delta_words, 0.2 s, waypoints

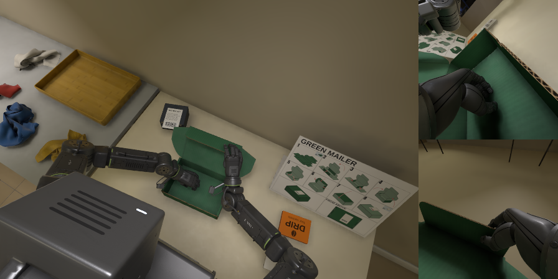R 72 815 390, -12 25 96, 12 -96 26, 0, tips 15 34 104, 19 44 105, 1 43 106, -11 43 103, -24 43 93. L -80 1020 295, 1 100 0, -96 1 28, 18, tips 13 -24 104, 18 -54 105, 3 -54 105, -10 -55 102, -23 -56 92. Base. Camera 1036, 1 89 46, 100 -1 0

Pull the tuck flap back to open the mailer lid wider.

R left 13 up 30 near 26 tipnear 15 tipleft 7t502520491i498490495m503492495r501494497l501497498 L left 1 down 2 cw 1 open 7t498506501i500500500m500499500r500500500l500499500 B500500500
